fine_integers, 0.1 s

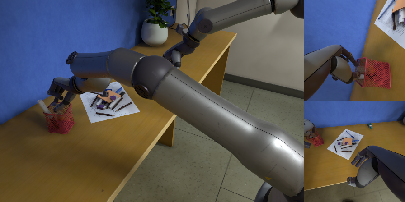R 585 93 180, -27 46 -84, 94 -6 -34, 45, tips 16 21 136, 25 82 138, 6 82 138, -15 83 134. L 767 469 100, 24 56 -80, -97 8 -23, 0, tips 18 -35 136, 24 -68 138, 6 -32 79, -11 -28 71. Camera -34 653 611, 66 -52 -54, -61 -80 3
58511,9286,18021,-19462,-16905,-1363,4467,1644,2075,13647,2522,8166,13833,550,8219,13800,-1461,8265,13421,76742,46857,10037,-17722,17930,3257,0,1755,-3463,13612,2392,-6772,13765,550,-3173,7852,-1099,-2766,7071

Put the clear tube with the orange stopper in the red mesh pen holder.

58512,9285,18017,-19462,-16903,-1362,4500,1623,1990,13695,2513,8159,13829,550,8239,13805,-1490,8283,13425,76743,46857,9637,-17722,17927,3265,0,2012,-4663,13246,2308,-5648,13404,550,-3170,7919,-1095,-2766,7055
